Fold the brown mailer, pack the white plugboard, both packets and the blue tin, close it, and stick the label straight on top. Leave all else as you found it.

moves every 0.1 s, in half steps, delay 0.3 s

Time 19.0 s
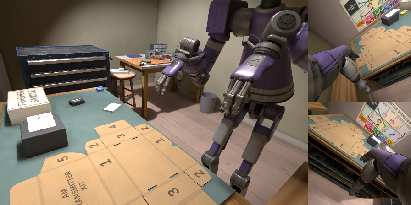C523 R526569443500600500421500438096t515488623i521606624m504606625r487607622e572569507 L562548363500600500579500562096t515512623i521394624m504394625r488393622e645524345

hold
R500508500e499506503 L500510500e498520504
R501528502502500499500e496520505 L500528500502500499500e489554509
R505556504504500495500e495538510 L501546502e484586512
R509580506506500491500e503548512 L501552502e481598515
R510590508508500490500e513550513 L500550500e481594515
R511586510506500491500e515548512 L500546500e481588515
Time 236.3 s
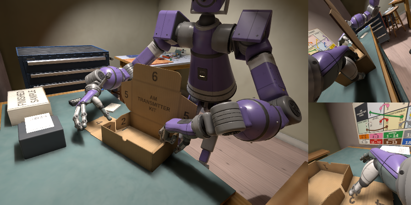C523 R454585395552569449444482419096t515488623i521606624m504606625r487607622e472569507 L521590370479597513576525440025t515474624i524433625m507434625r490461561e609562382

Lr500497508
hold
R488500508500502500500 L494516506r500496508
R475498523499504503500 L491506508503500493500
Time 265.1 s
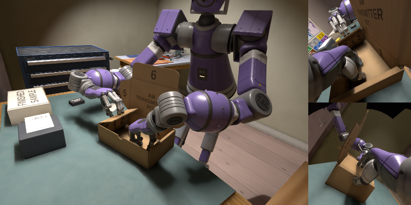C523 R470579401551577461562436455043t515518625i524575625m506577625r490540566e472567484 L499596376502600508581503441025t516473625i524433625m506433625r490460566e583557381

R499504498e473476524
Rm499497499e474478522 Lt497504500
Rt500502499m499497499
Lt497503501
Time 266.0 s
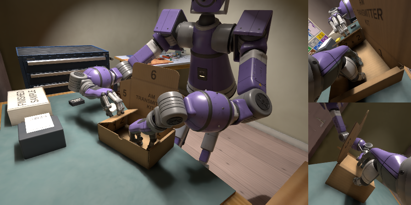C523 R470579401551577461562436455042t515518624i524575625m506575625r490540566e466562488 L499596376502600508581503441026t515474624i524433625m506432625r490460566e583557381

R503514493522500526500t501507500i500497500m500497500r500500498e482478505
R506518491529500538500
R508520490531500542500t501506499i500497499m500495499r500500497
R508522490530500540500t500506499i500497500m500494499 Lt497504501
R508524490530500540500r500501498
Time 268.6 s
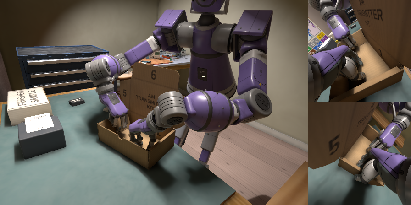C523 R470592401484598512579520442022t515530623i523567625m506568625r490542559e461551478 L499596376502600508581503441025t515473625i524433625m506432625r490460566e583557381

R487498509 Lt496506501
R485498507t502521492i498486496m499485494
R487498506499500498500t502523491i498484495m499483494 Lt496509501
R488498503497502495500t502524490i498483495m499483493r500500499
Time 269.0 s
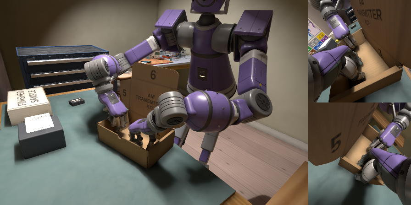C523 R469592402483598512579520442018t516533623i523565625m507566625r490542558e460551479 L498596376502600508581503441023t515471624i524433625m506432625r490460566e582557381

R490504504496502493500t502525489 Lt496512501
R490512504496502493500t503528488i498484495m499484493
R490520504497502495500t503530487 Lt496514501
R489528505497502495500 Lt497514502
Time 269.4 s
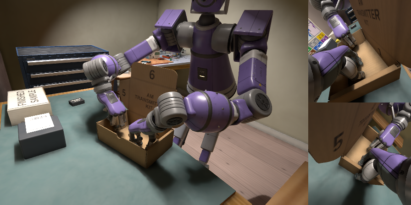C523 R468592402486598510580518442014t516533623i523562625m507562624r490543558e460551480 L498596376502600509581504441021t515469624i524433625m506432625r490460566e582557381

R489530505t504533485i498485494m499485493r500499500 Lt497515502
R487530506500502496500t504534484i498485494r500499500 Lm500500501
Rt504535483i498485494m498485493 Lt498516503
Lt499517503
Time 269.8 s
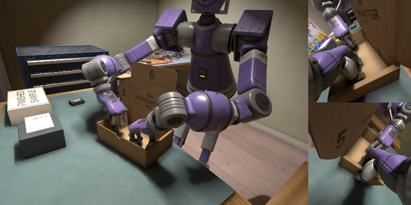C523 R469593402488599507580514442013t516532624i523560624m507560624r490544556e460552481 L498596376501600509581504441022t514470623i524433625m506433625r490460566e582557381

Rt503533486i498486495m498487494r500499500 Lt499518503
R489524505t501516495i499494498m500494498 Lm500499500
R492516503502506496500t500499500i501500500m501500500r500500501 Lt499519502
R495510503i500501500m502501500 Lt500520502
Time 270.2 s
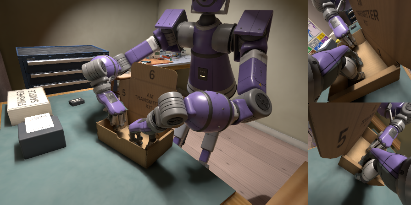C523 R469593402488599506581513443013t516532624i522560624m505560624r489544556e460552481 L498596376501600509581504441022t514470624i524433625m506433626r490460566e582557381

R497502502t500499500i500502500m501502500
R503496505498504494500t500499500i499502500m501503500 Lt499520502
R507490507495504492500t501497500i500504500m500504500 Lt499520501
R513488509492502488500t500495500i501506501m500506501r500499502
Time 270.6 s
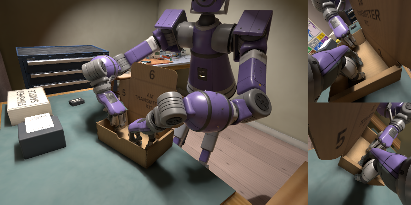C523 R469593402489599507580513442017t516529624i523561625m507561624r489544556e460552481 L498596376501600509581504441023t515471624i524433625m506433625r490460566e582557381

R514486507492500488500m499505501r501497506 Lt498520501
R509490504495500492500t499498500r501497506 Lt499517501
Rr500497506 Lt499515501
Ri500501500m500501500 Lt499513501
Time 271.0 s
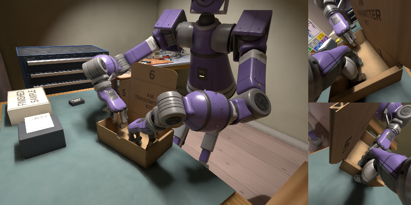C523 R471590404496600503580505440027t516525624i523567625m507567625r490543559e460553485 L498596376502600509581504441029t515477624i524433625m506432625r490460566e582557381

Lt499511501
Rr500500501 Lt499509501
Lt499507501
R501502497t499502500 Lt499506501
R500504496 Lt499505501
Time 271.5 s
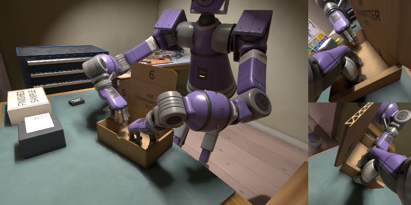C523 R472589404497600502580503440030t515524624i523569625m507569625r490540566e460553486 L498596376502600508581503441032t515480625i524433625m506432625r490460566e582557381

Lt499504501
R501502497 Lt499502501
Lt499501501
Rt500503500 Lt499501501
Rt500502500i500496500m500497501 Lt499500501
R497502499i500495500m500496501 Lt499499501
R496502500i500495500m500495500
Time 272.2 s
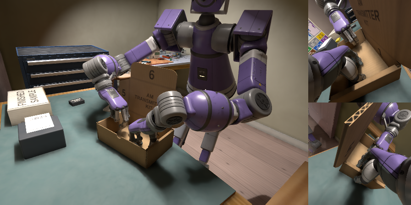C523 R472590404497600502580504440030t515523625i523569625m507569625r490540566e460553486 L498596376502600508581503441030t515478625i524433625m506432625r490460566e582557381

R494502502499500498500i500495500m500494500 Lt499498500
R492500503498500497500i500495500m500494500
R492500503496500493500i500495500m500495500 Lt499498499
R490500504495500492500i500494500m500494500 Lt499497499
